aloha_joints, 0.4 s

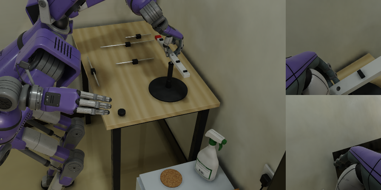R joints -6 37 117 136 110 -78 46, 244 -421 366, 72 42 -55, 67 -63 40, 96, tips 15 -12 123, 21 106 124, 4 106 125, -13 107 122. L joints 142 29 -97 105 67 -87 92, 575 60 193, -1 -2 -100, -97 -26 1, 20, tips 15 -28 124, 24 -63 126, 7 -64 125, -10 -44 55. Torso joints 273. Base. Camera 267 -1145 997, 12 75 -65, 99 -12 5
[2.475, 0.515, -1.694, 1.840, 1.172, -1.518, 1.608, 0.21, 0.015, -0.028, 0.124, 0.024, -0.063, 0.126, 0.007, -0.064, 0.125, -0.010, -0.044, 0.055, -0.108, 0.641, 2.038, 2.373, 1.912, -1.358, 0.797, 1.00, 0.015, -0.012, 0.123, 0.021, 0.106, 0.124, 0.004, 0.106, 0.125, -0.013, 0.107, 0.122, 0.273, 0.000, 0.000, 0.000]

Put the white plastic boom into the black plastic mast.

[2.458, 0.516, -1.702, 1.846, 1.153, -1.509, 1.619, 0.06, 0.019, -0.057, 0.114, 0.022, -0.047, 0.121, 0.006, -0.052, 0.120, -0.010, -0.044, 0.056, -0.108, 0.641, 2.038, 2.373, 1.912, -1.358, 0.797, 1.00, 0.015, -0.012, 0.123, 0.021, 0.106, 0.124, 0.004, 0.106, 0.125, -0.013, 0.107, 0.122, 0.273, 0.000, 0.000, 0.000]
